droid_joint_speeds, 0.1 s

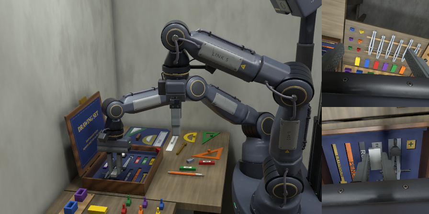R joints -28 65 -2 39 -10 81 127, 607 67 59, 1 13 -99, 99 -14 -1, 19. L joints -4 5 4 62 -22 114 -1, 375 322 344, 0 0 -100, 0 100 0, 110. Torso joints 333. Base. Camera 341 1212 695, 8 -94 -33, -100 -8 -3

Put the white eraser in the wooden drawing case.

[0.03, 0.06, -0.01, 0.06, 0.00, -0.12, -0.01, 0.90, 0.00, 0.00, 0.00, 0.00, 0.00, 0.00, 0.00, 0.00, 0.000, 0.000, 0.000, 0.00]
